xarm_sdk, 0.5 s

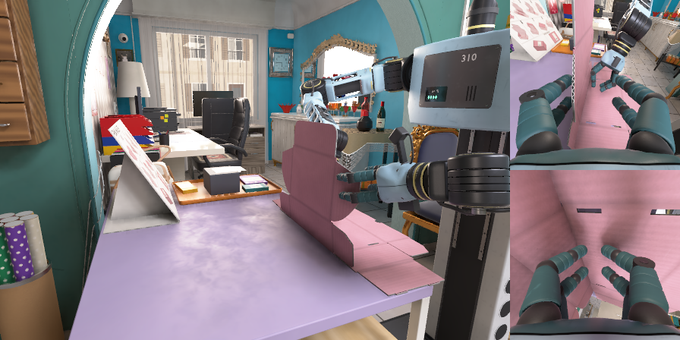R 468 -70 829, 38 31 -87, -93 13 -35, 18, tips 19 -18 131, 19 16 130, -19 18 131, -19 -18 131. L 482 99 967, 5 -96 -26, -99 -7 8, 57, tips 19 35 131, 19 -38 131, -19 -41 131, -19 35 131. Base. Camera 880 559 1130, -34 -91 -23, -94 35 -1
right.set_servo_cartesian([467.5, -70.1, 829.0, -157.9, 19.9, -90.3])
right.set_gripper_position(136)
right.move_thumb(18.6, -18.0, 131.0)
right.move_index(18.6, 16.1, 130.2)
right.move_middle(-18.6, 17.8, 131.1)
right.move_ring(-18.6, -18.1, 131.1)
left.set_servo_cartesian([481.7, 99.0, 967.0, 162.2, -74.2, -68.6])
left.set_gripper_position(432)
left.move_thumb(18.6, 35.5, 131.2)
left.move_index(18.6, -37.5, 131.2)
left.move_middle(-18.6, -40.7, 130.9)
left.move_ring(-18.6, 34.8, 130.9)
base.move(0.0, 0.0, 0.0)

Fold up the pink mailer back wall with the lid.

right.set_servo_cartesian([467.2, -70.3, 824.0, -157.9, 20.0, -90.3])
right.set_gripper_position(281)
right.move_thumb(18.6, -18.1, 131.0)
right.move_index(18.6, 34.6, 134.2)
right.move_middle(-18.6, 17.9, 131.3)
right.move_ring(-18.6, -18.4, 131.5)
left.set_servo_cartesian([489.5, 90.0, 947.6, 204.4, -73.8, -113.1])
left.set_gripper_position(409)
left.move_thumb(18.6, 35.6, 130.8)
left.move_index(18.6, -34.9, 131.2)
left.move_middle(-18.6, -32.9, 131.0)
left.move_ring(-18.6, 35.3, 130.9)
base.move(-0.1, 0.1, 0.0)
